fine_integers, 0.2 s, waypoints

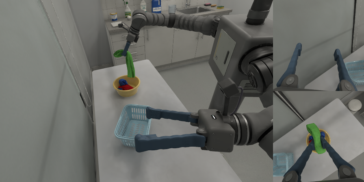R 640 -234 1073, 49 -3 -87, -6 -100 0, 8. L 428 480 1232, 100 -4 -7, -6 -91 -42, 124. Camera 403 682 1505, 15 -76 -64, -99 -12 -8
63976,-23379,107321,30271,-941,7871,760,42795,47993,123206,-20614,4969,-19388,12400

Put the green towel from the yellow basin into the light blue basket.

63198,-19279,107772,30427,348,8045,829,42792,48017,123195,-20614,4968,-19390,12400
